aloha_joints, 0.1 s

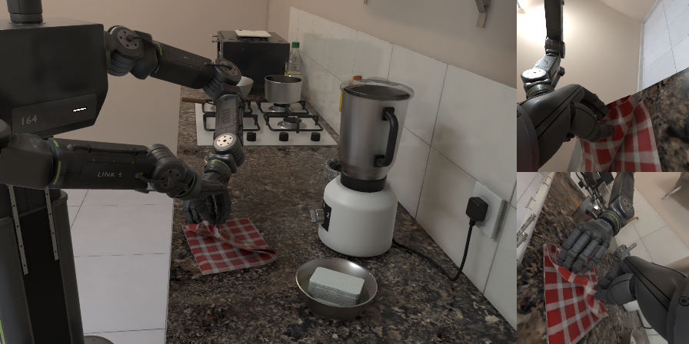R joints 82 17 -104 92 94 -26 -35, 470 122 88, 22 21 -95, -17 97 17, 0, tips 12 34 105, 18 44 106, 4 40 105, -11 38 102, -23 40 91. L joints 41 70 -75 116 131 -23 -109, 401 149 43, 40 -38 -83, 13 92 -36, 18, tips 13 -24 104, 18 -55 105, 4 -55 105, -10 -55 102, -24 -57 92. Torso joints 825. Camera 1042 -517 569, -54 74 -40, 80 60 5
[0.708, 1.229, -1.315, 2.030, 2.292, -0.409, -1.909, 0.23, 0.013, -0.024, 0.104, 0.018, -0.055, 0.105, 0.004, -0.055, 0.105, -0.010, -0.055, 0.102, -0.024, -0.057, 0.092, 1.431, 0.302, -1.810, 1.613, 1.637, -0.454, -0.619, 0.00, 0.012, 0.034, 0.105, 0.018, 0.044, 0.106, 0.004, 0.040, 0.105, -0.011, 0.038, 0.102, -0.023, 0.040, 0.091, 0.825]

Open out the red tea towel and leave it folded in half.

[0.732, 1.225, -1.341, 2.032, 2.292, -0.399, -1.904, 0.14, 0.013, -0.029, 0.104, 0.018, -0.050, 0.105, 0.004, -0.050, 0.105, -0.010, -0.050, 0.102, -0.023, -0.052, 0.092, 1.433, 0.302, -1.809, 1.614, 1.637, -0.456, -0.617, 0.00, 0.017, 0.071, 0.083, 0.016, 0.021, 0.094, 0.004, 0.030, 0.099, -0.011, 0.038, 0.102, -0.023, 0.041, 0.091, 0.824]
